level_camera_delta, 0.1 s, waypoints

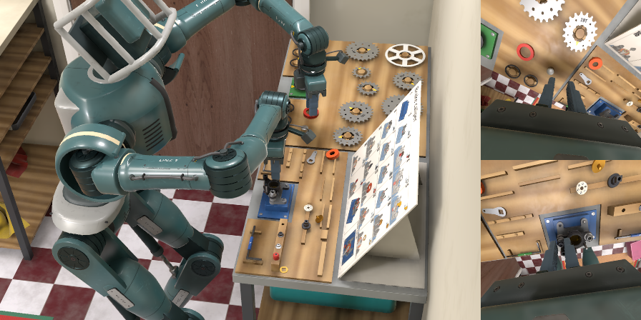R 20 1349 1451, 0 100 0, -11 0 -99, 14. L 121 1316 1657, -1 100 0, 16 0 -99, 24. Base. Camera 1428, -3 67 74, 100 5 0

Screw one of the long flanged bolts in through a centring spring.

R500500500500501500486 L499500500500499500500 B500500500
